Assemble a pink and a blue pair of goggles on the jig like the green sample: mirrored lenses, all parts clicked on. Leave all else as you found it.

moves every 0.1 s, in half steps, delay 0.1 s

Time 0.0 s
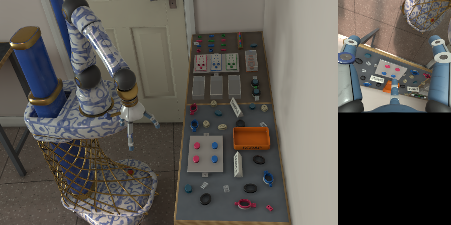C541 R440761523500600500519500598142t500418647i571541647m429541647e397659580

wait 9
R502500499
R512502497500506500500t500506500i495497500m505497500
R521504497500512500500t500512500i490494500m510494500
R515504498t500511500i490494500m510494500
Rt500509499i491495499m509495499
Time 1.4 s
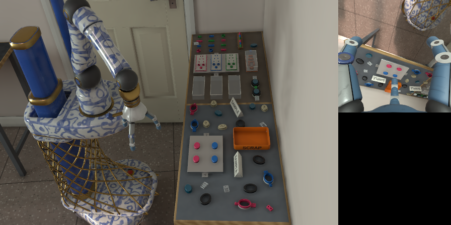C541 R443762522500600500524500597130t500427647i563536647m437536647e399660579

Rt500506500i491495500m509495500
Rt500505500i490495500m510495500
Rt500506500i490494500m510494500
R505500501498504501500t500507500i490494500m510494500
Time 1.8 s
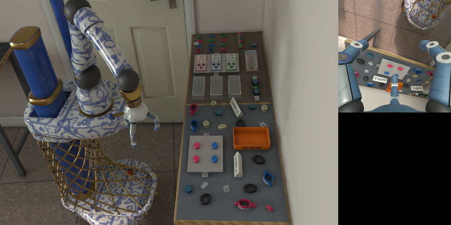C541 R443762522500600500524500597107t500435647i552530647m448530647e399660579

R518504499498510501500t500508500i490494500m510494500
R536510497498518501500t500508500i490494499m510494499
R552518497498526501500t500508500i490494495m510494495
R570524500498534501500t500508500i490494491m510494491
